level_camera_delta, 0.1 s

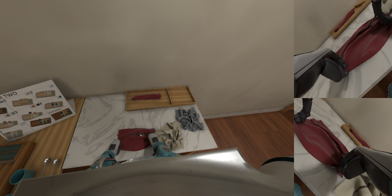R 34 709 165, -1 100 3, -25 -3 97, 0, tips 16 43 121, 21 56 123, 4 58 123. L -182 709 129, 0 100 2, 4 2 -100, 5, tips 16 -40 121, 21 -58 123, 4 -61 124. Base. Camera 1563, 0 79 61, 100 0 0

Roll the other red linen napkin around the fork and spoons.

R500500500501500500500t500498501i500499500m500500501 L500500500501500500513t499510503i500495502m500498502 B500500500
